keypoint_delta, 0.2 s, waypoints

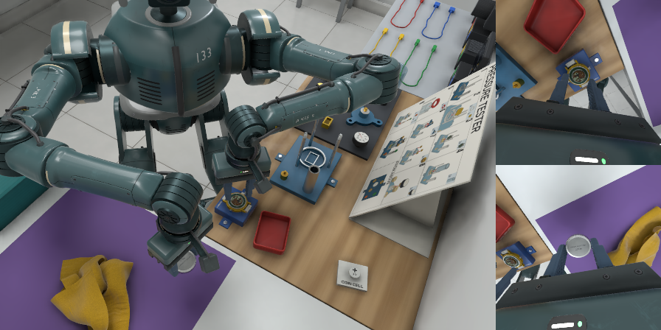R -62 714 333, 0 100 0, -63 0 -77, 46. L 40 735 505, 0 100 0, -97 0 -25, 36. Base. Camera 804, 6 78 62, 100 -8 0

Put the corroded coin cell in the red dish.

R500500500494500494506500507 L500514500499499501499499501 B500500500
